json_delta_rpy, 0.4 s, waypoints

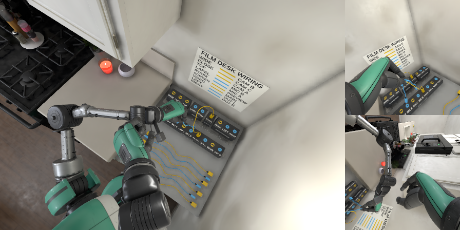R 407 134 583, 70 25 -67, -32 95 1, 10, tips 15 29 125, 15 65 125, 6 44 74, -10 40 66, -21 39 60. L 586 132 353, 32 -34 -89, -94 1 -34, 0, tips 9 -42 125, 17 -46 124, 6 -45 63, -10 -43 56, -22 -42 51. Base. Camera 355 17 1028, 29 22 -93, 77 -63 8

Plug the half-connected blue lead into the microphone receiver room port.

{"right": {"position": {"x": 0.3, "y": 0.5, "z": 0.0}, "thumb": {"thumb_x": 0.0, "thumb_y": 0.1, "thumb_z": 0.0}, "index": {"index_x": -0.9, "index_y": -0.3, "index_z": -0.1}, "middle": {"middle_x": -0.1, "middle_y": -0.4, "middle_z": -0.9}, "ring": {"ring_x": -0.1, "ring_y": 0.3, "ring_z": -0.2}, "little": {"little_x": 0.2, "little_y": 0.1, "little_z": 0.0}}, "left": {"position": {"x": 0.8, "y": 0.2, "z": 0.0}, "rotation": {"roll": 0.0, "pitch": 0.1, "yaw": -0.1}, "thumb": {"thumb_x": 7.8, "thumb_y": -21.2, "thumb_z": -7.6}, "index": {"index_x": 2.5, "index_y": 15.3, "index_z": -7.6}, "middle": {"middle_x": 0.0, "middle_y": -0.1, "middle_z": 0.0}, "ring": {"ring_x": 0.3, "ring_y": 0.4, "ring_z": 0.2}, "little": {"little_x": 0.4, "little_y": 0.1, "little_z": 0.1}}}
